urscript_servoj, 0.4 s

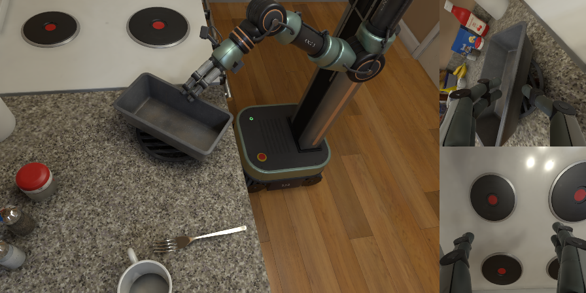R joints 57 0 58 0 -115 -90, 656 -237 1062, 0 0 -100, 0 100 0, 126, tips 0 -75 146, 12 74 147, -12 74 147. L joints -3 5 122 -16 -72 54, 544 327 998, 71 32 -63, -30 -67 -68, 33, tips 0 24 145, 12 -27 146, -12 -25 146. Torso joints 791. Camera 623 818 1558, -18 -51 -84, -98 17 11
servoj([0.9946, -0.0009, 1.0178, -0.0023, -2.0117, -1.5714]) # right
rq_move(0) # right
set_thumb([0.000, -0.075, 0.146]) # right
set_index([0.012, 0.074, 0.147]) # right
set_middle([-0.012, 0.074, 0.147]) # right
servoj([-0.0484, 0.0826, 2.1276, -0.2855, -1.2621, 0.9413]) # left
rq_move(189) # left
set_thumb([0.000, 0.024, 0.145]) # left
set_index([0.012, -0.027, 0.146]) # left
set_middle([-0.012, -0.025, 0.146]) # left
set_torso([0.791])

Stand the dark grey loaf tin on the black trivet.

servoj([0.9938, -0.0011, 1.0193, -0.0023, -2.0122, -1.5714]) # right
servoj([-0.0049, 0.0140, 2.3114, -0.3174, -1.4672, 0.8305]) # left
rq_move(122) # left
set_thumb([0.000, 0.042, 0.145]) # left
set_index([0.012, -0.041, 0.146]) # left
set_middle([-0.012, -0.042, 0.147]) # left
